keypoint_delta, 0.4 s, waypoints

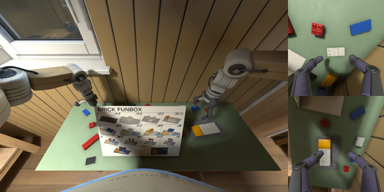R 317 470 302, 0 100 0, -15 0 99, 66, tips 0 -42 146, 0 41 146. L -321 564 374, 0 100 0, -62 0 79, 70, tips 0 44 146, 0 -43 147. Base. Head 0 48. Camera 622, 0 75 67, 100 0 0

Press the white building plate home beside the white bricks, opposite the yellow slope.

R500500500499500505501500496t500500500i500500500 L500522500507501491495500508t500495500i500505500 B500500500 E500501
